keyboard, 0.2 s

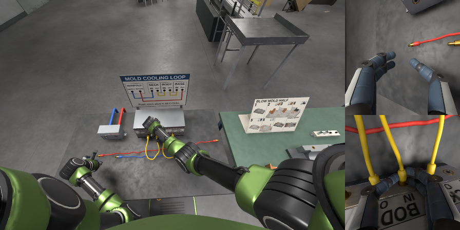R -120 914 426, -23 97 9, -97 -23 -5, 11, tips 0 -14 144, 12 14 146, -12 14 146. L -516 837 224, -49 75 45, 82 57 -6, 30, tips 0 24 145, 12 -23 147, -12 -23 147. Base. Camera 977, 0 82 57, 100 0 0

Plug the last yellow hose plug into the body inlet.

R> w2 x10 thumb 0 -22 12 index 0 19 9 middle 0 19 9
